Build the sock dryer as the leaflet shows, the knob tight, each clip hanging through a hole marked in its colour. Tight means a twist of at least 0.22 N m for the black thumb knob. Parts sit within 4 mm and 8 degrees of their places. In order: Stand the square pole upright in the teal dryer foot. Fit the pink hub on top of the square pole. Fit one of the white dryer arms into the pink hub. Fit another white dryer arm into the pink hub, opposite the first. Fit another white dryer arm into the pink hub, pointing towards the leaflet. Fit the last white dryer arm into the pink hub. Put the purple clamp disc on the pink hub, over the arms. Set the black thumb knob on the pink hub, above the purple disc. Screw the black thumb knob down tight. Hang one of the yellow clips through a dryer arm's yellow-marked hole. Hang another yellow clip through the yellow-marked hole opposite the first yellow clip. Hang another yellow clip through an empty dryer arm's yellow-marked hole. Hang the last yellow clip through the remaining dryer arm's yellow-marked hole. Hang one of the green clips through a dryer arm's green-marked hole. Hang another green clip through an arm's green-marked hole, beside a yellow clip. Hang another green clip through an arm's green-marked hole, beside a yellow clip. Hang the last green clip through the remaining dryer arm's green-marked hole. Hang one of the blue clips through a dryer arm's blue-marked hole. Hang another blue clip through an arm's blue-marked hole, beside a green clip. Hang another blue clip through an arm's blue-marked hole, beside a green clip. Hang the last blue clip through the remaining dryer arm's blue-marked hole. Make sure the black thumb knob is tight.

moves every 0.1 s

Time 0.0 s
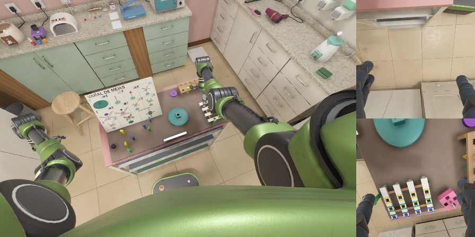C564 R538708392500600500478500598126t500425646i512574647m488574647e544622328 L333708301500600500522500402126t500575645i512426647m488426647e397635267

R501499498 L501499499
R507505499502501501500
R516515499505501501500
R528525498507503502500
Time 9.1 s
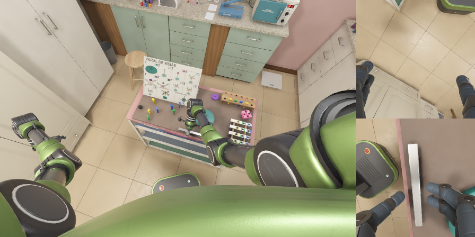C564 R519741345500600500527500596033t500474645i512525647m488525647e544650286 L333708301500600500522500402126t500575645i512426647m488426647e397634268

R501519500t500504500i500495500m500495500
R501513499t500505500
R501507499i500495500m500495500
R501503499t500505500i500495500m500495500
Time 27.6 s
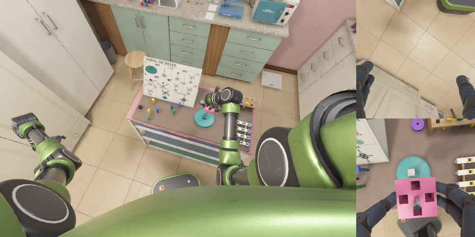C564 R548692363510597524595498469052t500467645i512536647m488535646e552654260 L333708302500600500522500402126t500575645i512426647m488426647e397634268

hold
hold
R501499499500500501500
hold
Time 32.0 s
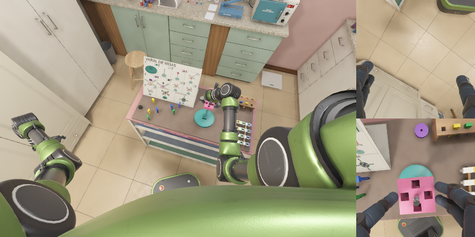C564 R549697373509597524596499471057t500464645i512538647m488538646e553654269 L333708301500600500522500402126t500575645i512426647m488426647e397634268

R515471520501512502500t500525493i500480496m500480496
R523481525500518503500t500527492i500478495m500478495
R528492524498521504500t500498503i500498502m500498502
R527501516497520504500t500492505i500503503m500503503
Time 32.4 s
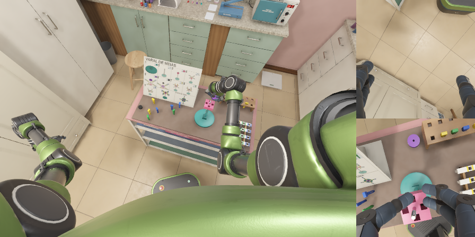C564 R555690379510597522590501456013t500488639i512518643m488518643e554653275 L333708302500600500522500402126t500575645i512426647m488426647e397634268

R518503508t500487506i500505503m500505503
R510503502m500501501
hold
R501500499501501500500
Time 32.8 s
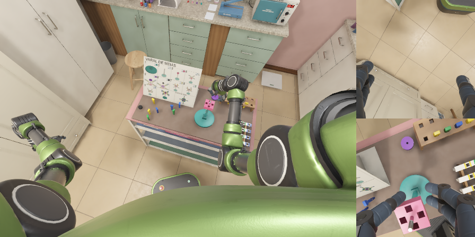C564 R559691381510598519584502446031t500476645i512523646m488523646e555652277 L333708301500600500522500402126t500575645i512426647m488426647e397634268

hold
hold
hold
R510504497500506501500
R520509495499512502500
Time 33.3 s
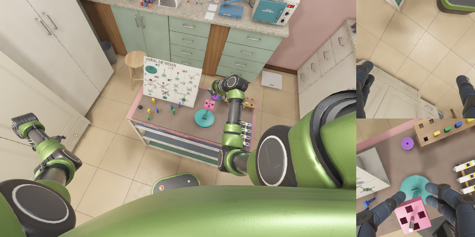C564 R559691382510597520584503445031t500476645i512523646m488523646e555652277 L333708301500600500522500402126t500575645i512426647m488426647e397634268

R529516491499519503500
R533520489498522503500
R533524485498524503500
R533525483497524503500
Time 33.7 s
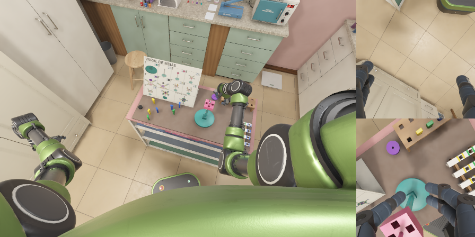C564 R568697379511598515569504428031t500476645i512523646m488523646e555653274 L333708301500600500522500402126t500575645i512426647m488426647e397634268

R532527481497525504500
R531528480497525504500
R530529478497525504500
R530529478498524503500
